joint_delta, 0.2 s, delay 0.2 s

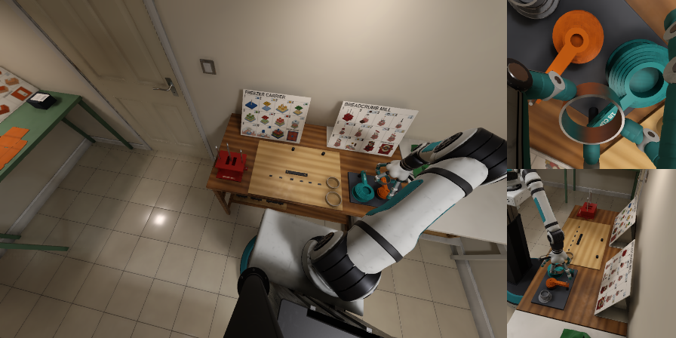R joints 34 58 79 1 43 -117, 581 -343 136, 0 1 -100, 13 99 1, 57, tips 0 -36 138, 98 -32 141, 21 30 138, -22 30 138, -97 -32 141. Torso joints 886. Base. Camera 4 205 964, 45 15 -88, 31 -95 0

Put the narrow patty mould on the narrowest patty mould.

R578567365492567380484t500503499i501500500m498497499r502498499l500500500 B500500500
